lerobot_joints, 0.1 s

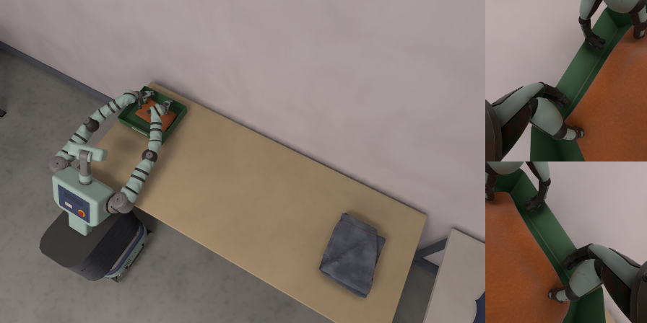R joints 125 29 -60 32 81 -72 40, 864 -68 846, 18 -4 -98, 96 21 17, 48, tips 12 9 105, 18 70 105, 4 70 105. L joints 124 32 -61 35 83 -72 37, 864 90 847, 18 6 -98, -96 24 -16, 48, tips 12 -9 105, 18 -70 105, 4 -70 105. Torso joints 17. Base. Camera -53 -1105 2741, 39 20 -90, 49 -87 2
{"right_j1.pos": 124.7, "right_j2.pos": 28.5, "right_j3.pos": -60.2, "right_j4.pos": 31.9, "right_j5.pos": 80.8, "right_j6.pos": -71.6, "right_j7.pos": 39.5, "right_grip.pos": 60, "right_thumb_x.pos": 12.4, "right_thumb_y.pos": 8.9, "right_thumb_z.pos": 104.9, "right_index_x.pos": 17.8, "right_index_y.pos": 69.6, "right_index_z.pos": 105.2, "right_middle_x.pos": 3.6, "right_middle_y.pos": 69.7, "right_middle_z.pos": 105.3, "left_j1.pos": 123.7, "left_j2.pos": 32.2, "left_j3.pos": -60.8, "left_j4.pos": 35.4, "left_j5.pos": 82.8, "left_j6.pos": -71.8, "left_j7.pos": 36.7, "left_grip.pos": 60, "left_thumb_x.pos": 12.4, "left_thumb_y.pos": -8.8, "left_thumb_z.pos": 104.9, "left_index_x.pos": 17.7, "left_index_y.pos": -69.7, "left_index_z.pos": 105.3, "left_middle_x.pos": 3.6, "left_middle_y.pos": -69.9, "left_middle_z.pos": 105.0, "t1.pos": 17.4, "forward.pos": 0.0, "left.pos": 0.0, "turn_left.pos": 0.0}

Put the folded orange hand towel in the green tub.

{"right_j1.pos": 124.4, "right_j2.pos": 29.1, "right_j3.pos": -60.3, "right_j4.pos": 33.3, "right_j5.pos": 80.7, "right_j6.pos": -71.9, "right_j7.pos": 40.4, "right_grip.pos": 60, "right_thumb_x.pos": 12.6, "right_thumb_y.pos": 8.5, "right_thumb_z.pos": 105.0, "right_index_x.pos": 17.5, "right_index_y.pos": 70.0, "right_index_z.pos": 105.3, "right_middle_x.pos": 3.7, "right_middle_y.pos": 69.8, "right_middle_z.pos": 105.2, "left_j1.pos": 123.4, "left_j2.pos": 32.7, "left_j3.pos": -60.8, "left_j4.pos": 36.5, "left_j5.pos": 82.8, "left_j6.pos": -72.1, "left_j7.pos": 37.3, "left_grip.pos": 60, "left_thumb_x.pos": 12.6, "left_thumb_y.pos": -8.4, "left_thumb_z.pos": 104.9, "left_index_x.pos": 17.9, "left_index_y.pos": -70.0, "left_index_z.pos": 105.4, "left_middle_x.pos": 3.7, "left_middle_y.pos": -70.8, "left_middle_z.pos": 105.5, "t1.pos": 17.4, "forward.pos": 0.0, "left.pos": 0.1, "turn_left.pos": 0.0}
